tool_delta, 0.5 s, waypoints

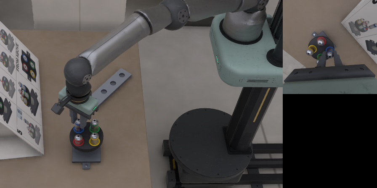R -84 1160 869, 0 100 0, -86 0 51, 23. Camera 1273, 7 76 65, 100 -9 0

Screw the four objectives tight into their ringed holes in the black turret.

R500500499500500459515
